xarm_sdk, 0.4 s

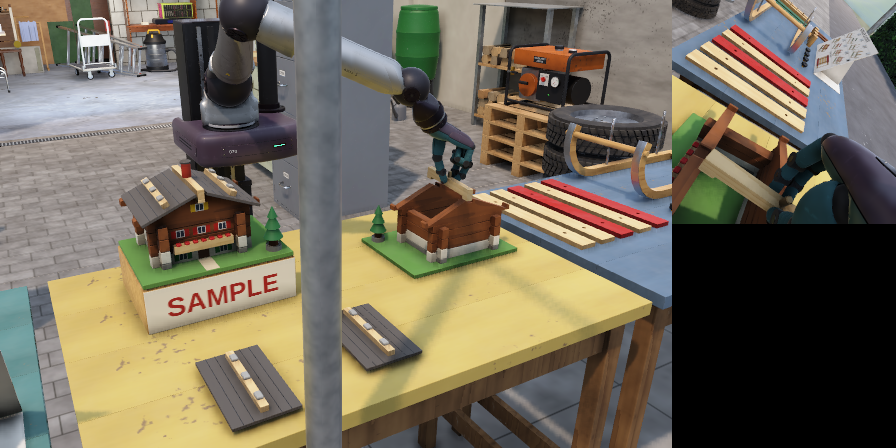R 491 350 192, 0 0 -100, 14 99 0, 8, tips 15 34 124, 24 57 125, 6 57 125, -10 43 56, -22 41 51. Base. Camera 1502 -489 616, -81 44 -38, 48 88 0
arm.set_servo_cartesian([491.2, 349.7, 192.4, -179.8, 0.3, 172.1])
arm.set_gripper_position(75)
arm.move_thumb(15.0, 33.8, 124.2)
arm.move_index(24.3, 57.3, 125.3)
arm.move_middle(5.8, 57.1, 125.4)
arm.move_ring(-9.9, 42.8, 55.9)
arm.move_little(-21.8, 41.4, 51.2)
base.move(0.0, 0.0, 0.0)

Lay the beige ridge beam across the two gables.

arm.set_servo_cartesian([458.5, 384.2, 185.1, -179.8, -0.1, 179.9])
arm.set_gripper_position(0)
arm.move_thumb(17.2, 56.7, 115.5)
arm.move_index(22.0, 46.5, 121.3)
arm.move_middle(5.2, 45.3, 119.5)
arm.move_ring(-10.0, 43.0, 55.7)
arm.move_little(-21.4, 41.5, 51.2)
base.move(0.0, 0.1, 0.0)
